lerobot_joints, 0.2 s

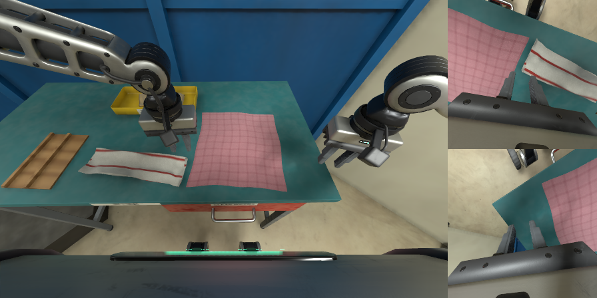R joints 106 76 -110 134 89 -84 -106, 308 -274 967, 0 0 -100, 28 96 0, 30. L joints 114 34 -120 121 -80 67 -96, 353 118 967, 0 0 -100, -8 100 0, 30. Torso joints 436. Base. Head 0 55. Camera 112 0 1298, 57 0 -82, 0 -100 0
{"right_j1.pos": 105.8, "right_j2.pos": 75.8, "right_j3.pos": -110.4, "right_j4.pos": 134.5, "right_j5.pos": 89.4, "right_j6.pos": -83.8, "right_j7.pos": -105.6, "right_grip.pos": 27, "left_j1.pos": 114.4, "left_j2.pos": 34.3, "left_j3.pos": -120.1, "left_j4.pos": 121.5, "left_j5.pos": -80.0, "left_j6.pos": 66.8, "left_j7.pos": -95.8, "left_grip.pos": 27, "t1.pos": 435.9, "forward.pos": 0.0, "left.pos": 0.0, "turn_left.pos": 0.0, "pan.pos": -0.1, "tilt.pos": 55.0}

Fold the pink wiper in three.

{"right_j1.pos": 105.8, "right_j2.pos": 76.0, "right_j3.pos": -110.4, "right_j4.pos": 134.5, "right_j5.pos": 89.3, "right_j6.pos": -83.8, "right_j7.pos": -105.7, "right_grip.pos": 27, "left_j1.pos": 114.4, "left_j2.pos": 34.2, "left_j3.pos": -120.0, "left_j4.pos": 121.4, "left_j5.pos": -79.9, "left_j6.pos": 66.8, "left_j7.pos": -95.7, "left_grip.pos": 27, "t1.pos": 435.9, "forward.pos": 0.0, "left.pos": 0.0, "turn_left.pos": 1.6, "pan.pos": -0.1, "tilt.pos": 54.9}
